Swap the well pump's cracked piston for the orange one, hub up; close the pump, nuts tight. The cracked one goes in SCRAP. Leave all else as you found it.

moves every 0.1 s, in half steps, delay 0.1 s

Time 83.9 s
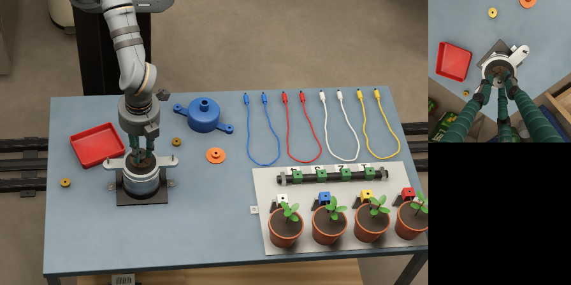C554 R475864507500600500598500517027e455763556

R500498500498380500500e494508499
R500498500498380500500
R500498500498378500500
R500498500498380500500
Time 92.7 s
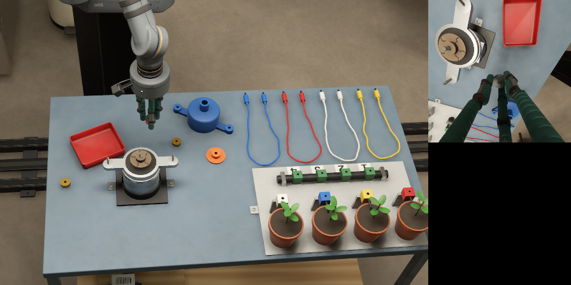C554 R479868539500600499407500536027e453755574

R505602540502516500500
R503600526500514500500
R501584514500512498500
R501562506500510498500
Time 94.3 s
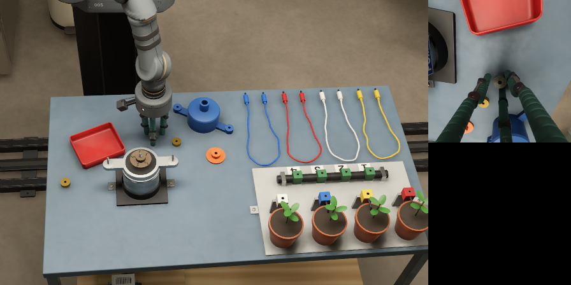C554 R481900549500600500414500551040e464772567

R500488500
R500474500
R500464500
R500450498500500500496
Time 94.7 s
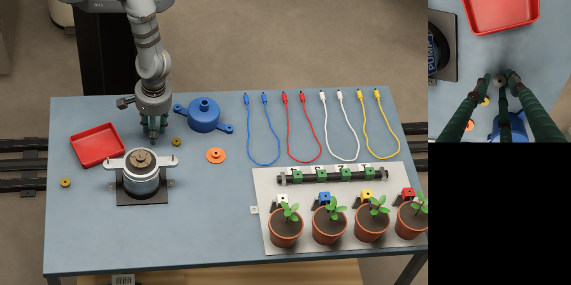C554 R481897549500600500414500551041e463770568

R499436496
R498422488e466454526
R495412474
R495408460
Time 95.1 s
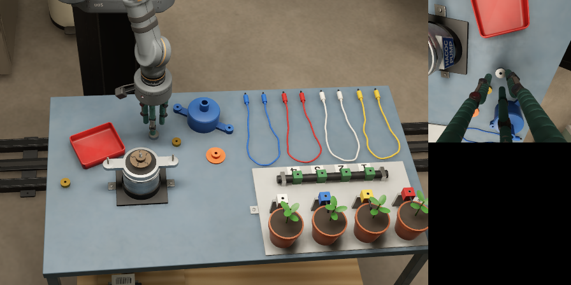C554 R481884548500600499414500551036e458761572

R494412446
R492420432
R490430423
R488442413
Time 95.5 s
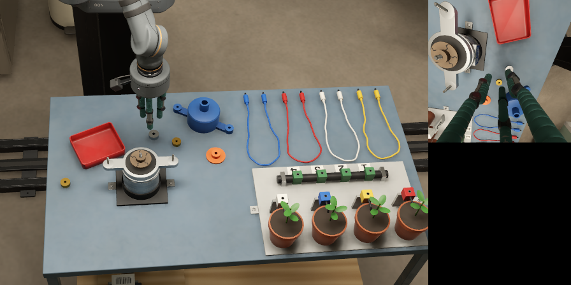C554 R479865537500600500414500551036e451754574

R487452407
R487466407
R488482409
R491498426
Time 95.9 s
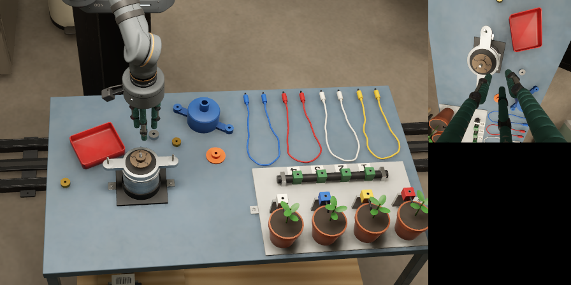C554 R476854518500600500414500551036e451756565

R493512452
R498512478
R499506492
hold
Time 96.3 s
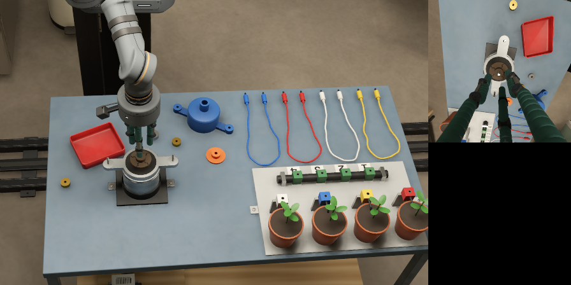C554 R475855507500600501414500551036e452762558

hold
hold
R500516500
R500532500
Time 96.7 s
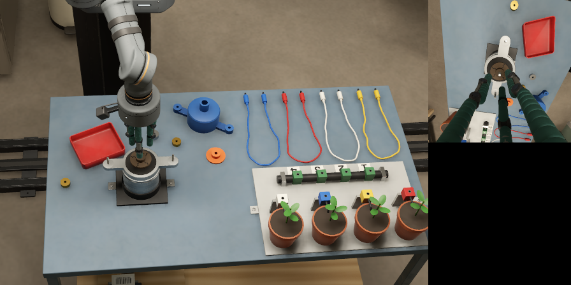C554 R475855507500600500414500551036e452762558

R500544500
R500546498
R498538498
R500526500
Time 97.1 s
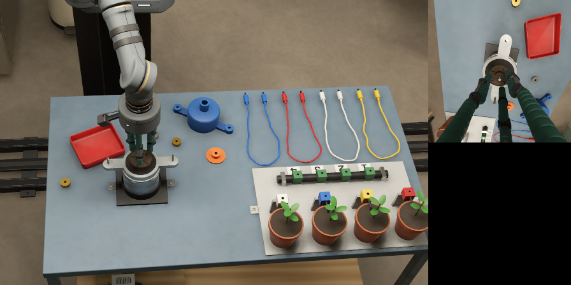C554 R475864507500600500414500551036e453766556

R500514502
R500504500
hold
R500500500500500500482
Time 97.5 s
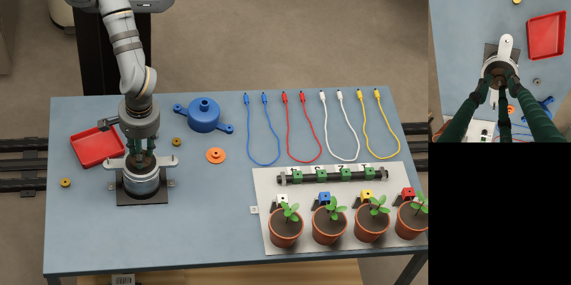C554 R475867507500600500414500551036e453767555

hold
hold
hold
hold
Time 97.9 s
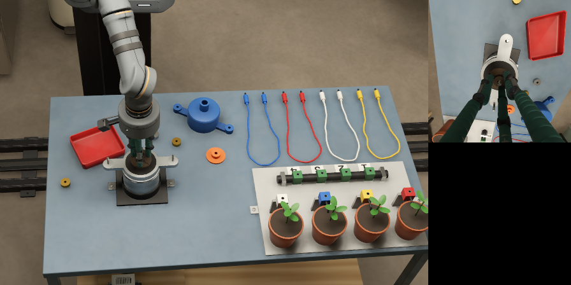C554 R475867507500600500414500551025e453767555

hold
R500500500500500500491
hold
hold
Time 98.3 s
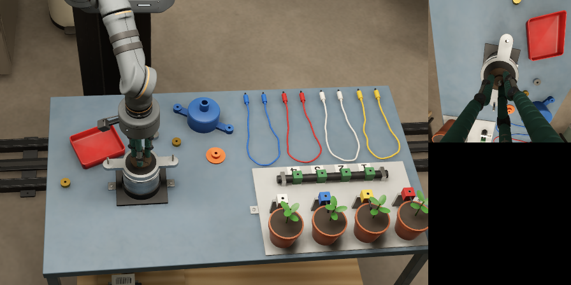C554 R475867507500600500414500551024e453767555

hold
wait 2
R500494500
R500486500
R500478500
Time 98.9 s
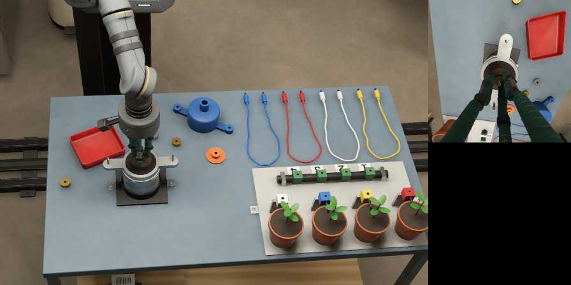C554 R475867507500600500414500551024e453767555

R500470500
R500464500
R498462500
R491468508
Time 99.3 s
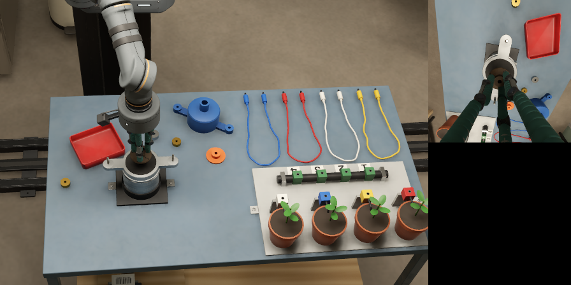C554 R475861507500600500414500551024e453764557

R479476516
R459490534
R441502547
R431514555
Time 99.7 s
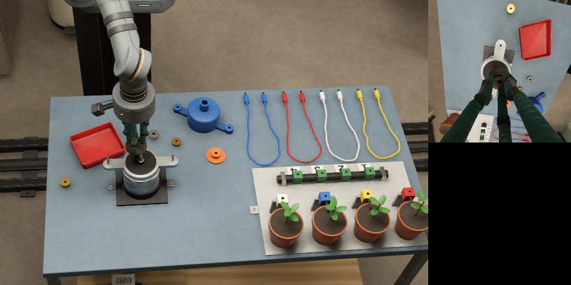C554 R470856511500600500414500551024e449759561

R427526558
R427538556
R431546555
R438554550
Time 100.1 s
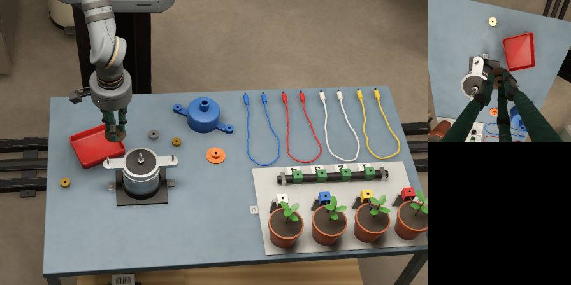C554 R455861523500600499414500551024e438754569

R445562545e466518504
R457570534e478528490
R470570524
R484556511
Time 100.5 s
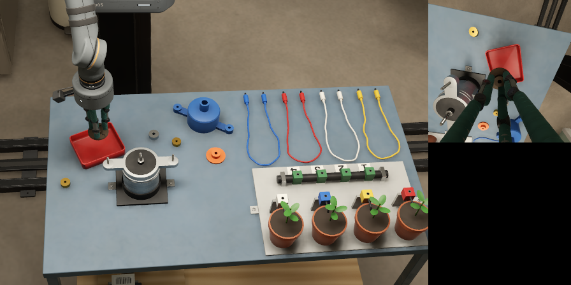C554 R443874533500600500414500551023e431756569

R495538505
R498518502
hold
hold
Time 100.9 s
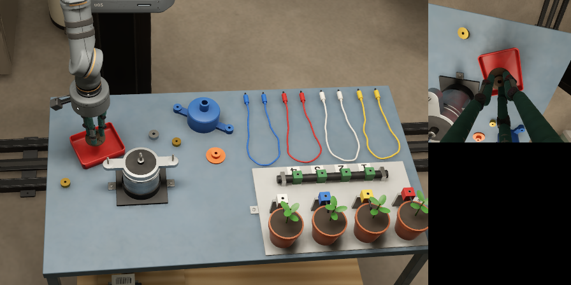C554 R441883534500600500414500551023e431761566

hold
R503514504
R503530506
R501542504
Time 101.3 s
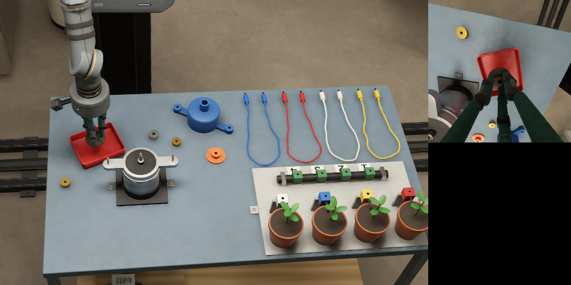C554 R441886535500600500414500551023e431762565

R498546502
R500542500
R500536500
R500526500
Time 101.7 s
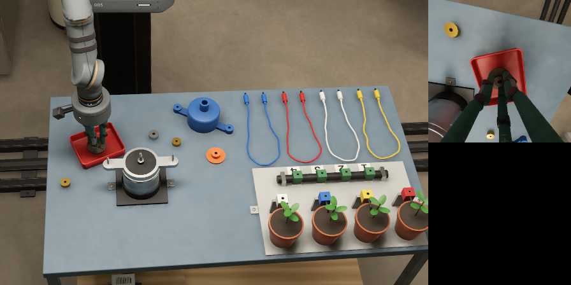C554 R441895535500600500414500551023e433768561

R500518500
hold
hold
R500504500500500500512
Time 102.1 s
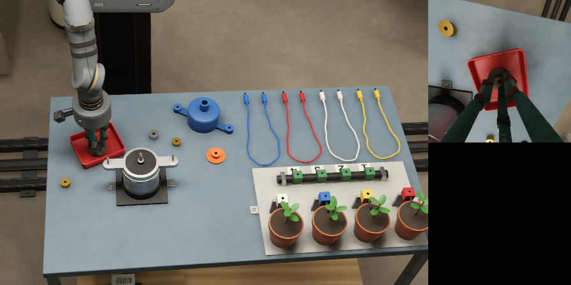C554 R441898535500600500414500551024e433771559

hold
hold
hold
R500502500
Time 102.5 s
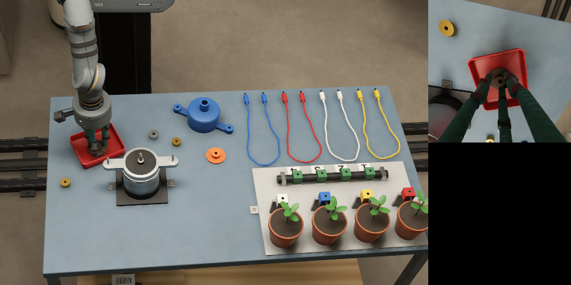C554 R441898535500600500414500551035e433771559

R500492500
R500478500
R500460500
R502448502500498500503
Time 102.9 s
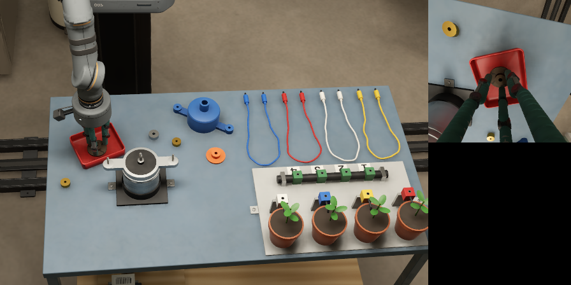C554 R441895535500600500414500551036e433769560

R513442502
R529442501
R559448499
R587458498
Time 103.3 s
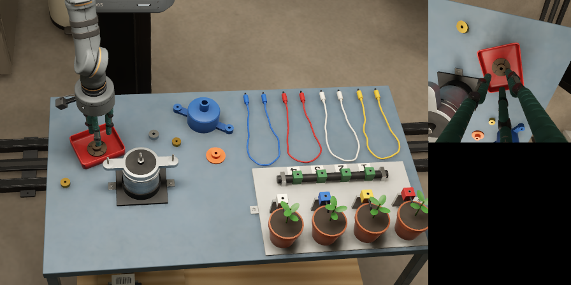C554 R445882535500600500414500551039e433761566

R603472498
R608482499
R609490498
R609496498
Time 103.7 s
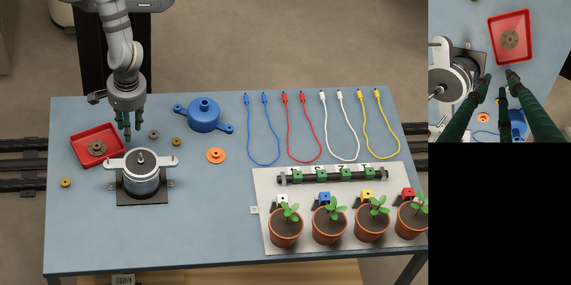C554 R468876535500600500414500550039e446758568

R609504498
R609508498e570528495
R609510498e570534495
R609514498
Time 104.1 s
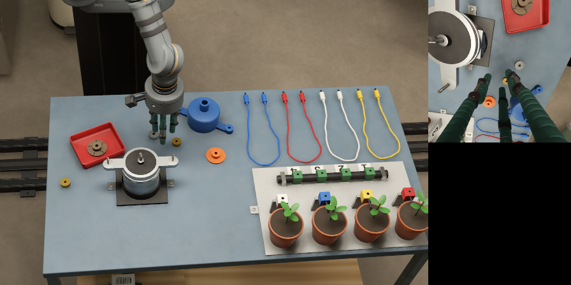C554 R488877534499600500414499551039e462762567

R608518499
R608524499
R599530498
R587534498
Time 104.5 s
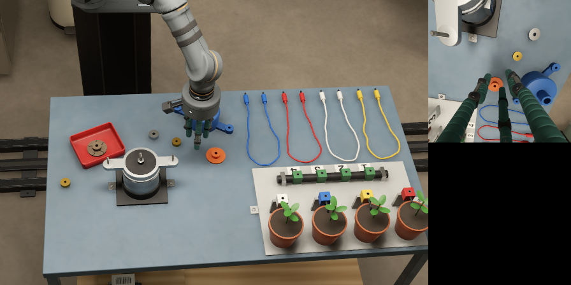C554 R514882534499600501414499551039e479770565

R560532497
R534528498
R512516498
hold
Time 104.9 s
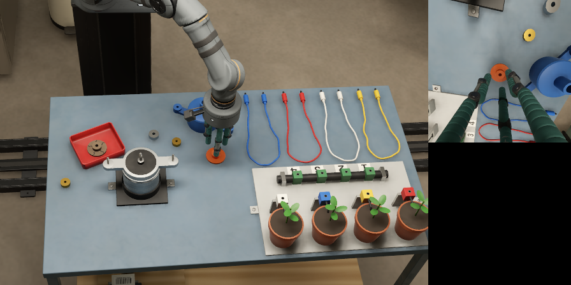C554 R526888534499600500414499550039e490779564

hold
hold
R500514502
R501528504
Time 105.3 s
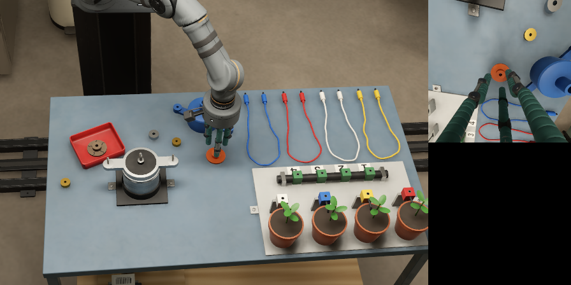C554 R526889533500600500414500550039e490779564

R501538504
R500540502
R500534500
R500522500
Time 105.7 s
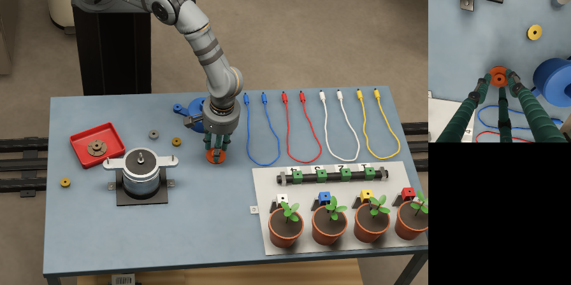C554 R526897534500600500414500550039e492784563

R500512500
hold
hold
R500500500500502500479
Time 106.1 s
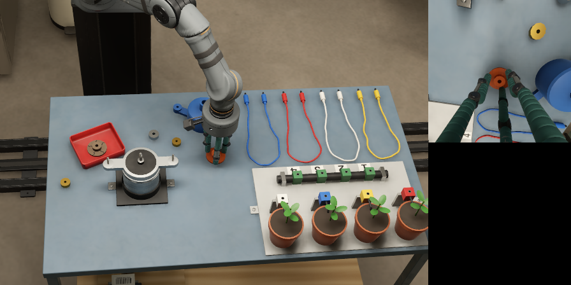C554 R526899534500600500414500550039e492786563

hold
R500500500500500500500
hold
hold
